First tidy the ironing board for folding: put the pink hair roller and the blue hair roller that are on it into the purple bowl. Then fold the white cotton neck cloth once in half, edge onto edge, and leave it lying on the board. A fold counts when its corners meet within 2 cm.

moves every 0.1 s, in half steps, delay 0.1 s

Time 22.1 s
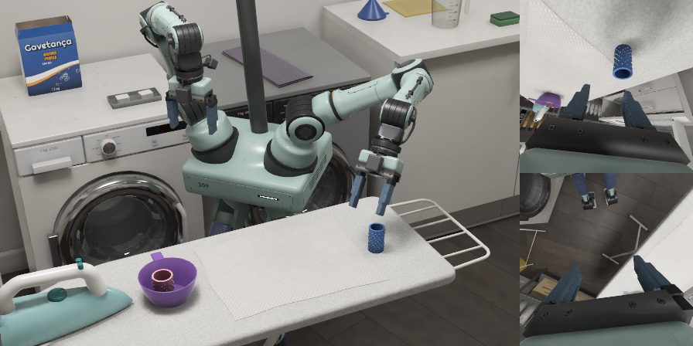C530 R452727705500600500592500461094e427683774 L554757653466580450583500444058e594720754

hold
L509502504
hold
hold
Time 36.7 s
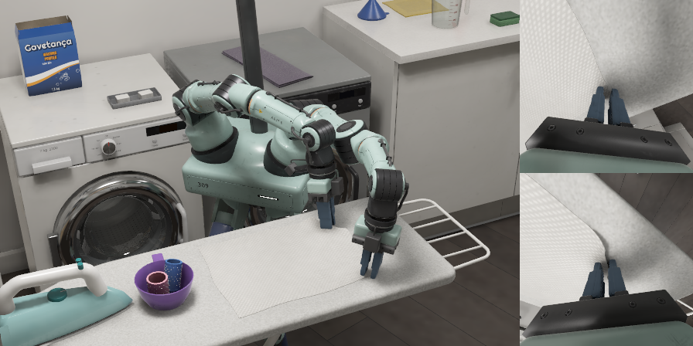C530 R533781675510598483540512591013e476722740 L552782625488599501591512461013e549736698

R504500508515500494500 L507498498494500485500e534482521
R504502505511500496500
L500500500498500496500
R500502500
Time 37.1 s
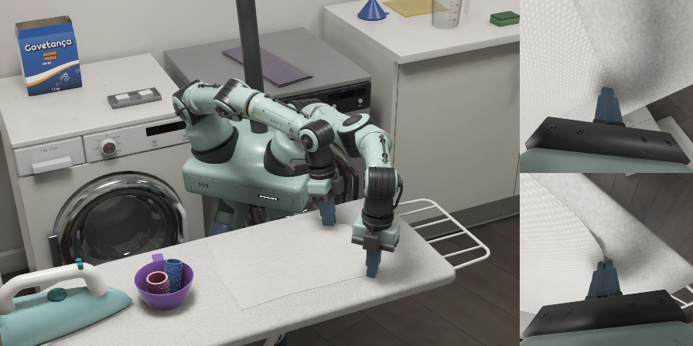C530 R534781677514599491540503592002e477725739 L553782625496600497592503461000e553733700

hold
hold
hold
R502502501500500500510 L500502500500500497500
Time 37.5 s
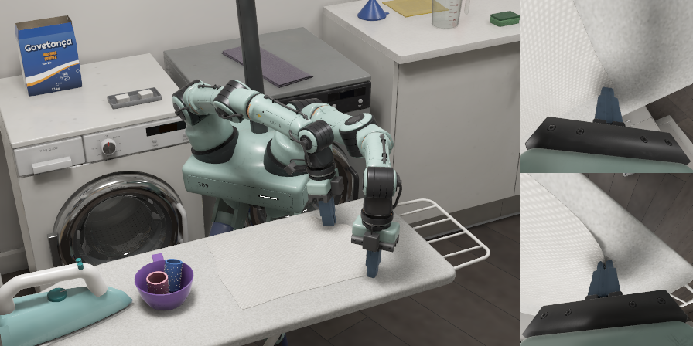C530 R534781677514599491540502592002e477725738 L553782625496600497592502461000e554733701

R500504503499500502500 L500504500498500496500
R502502504 L504504501
R504502508496500502513 L512502501
R506502512 L520502503
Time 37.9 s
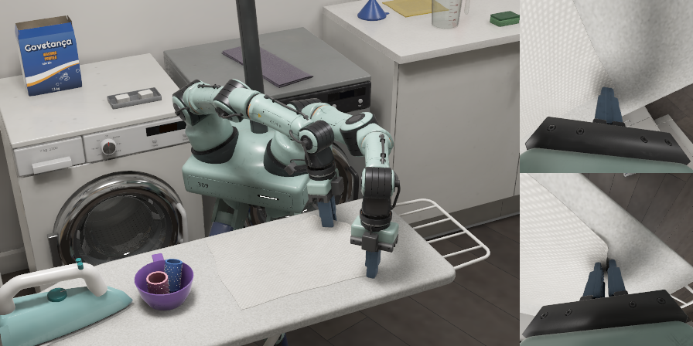C530 R534781677514599491540503592012e476724739 L553782625498600496592500461000e555732701

R508502516499500502513 L525502504
R507502518 L529502505
R508504519503500500500 L529502505
L525502504
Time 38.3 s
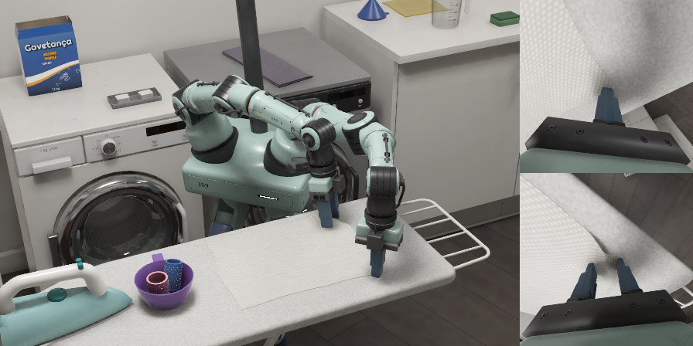C530 R535781679513599490540504591038e476722740 L557782625498600496592500461000e556732702

R506500509 L515498504
R502488504 L508488503
R502474504503500500540 L502474504501500498540
R499458504503500500540 L495458514502500497540
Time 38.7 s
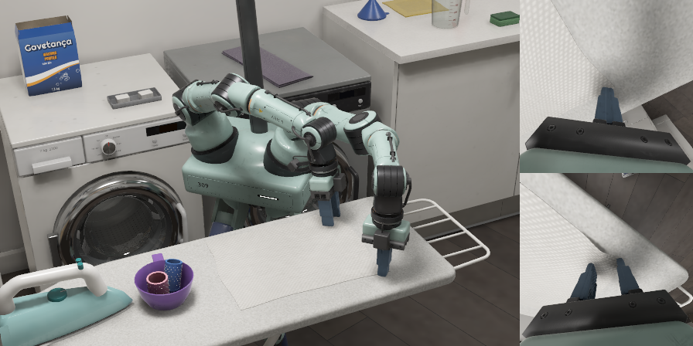C530 R535781681513599491540503592038e475721740 L560782626498600496592500461000e557732703

R495450506504500501525 L488450526504498498540
R493452510505498504500 L487452533507498498540
R493460510 L490460533506496499540
R497476508503500502500 L493476522
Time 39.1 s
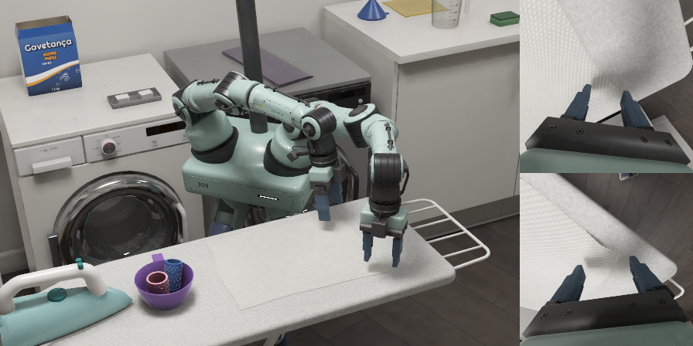C530 R535774682513599493540501592080e477720741 L559775629499600498592500462067e558727704

hold
L498496503
hold
hold
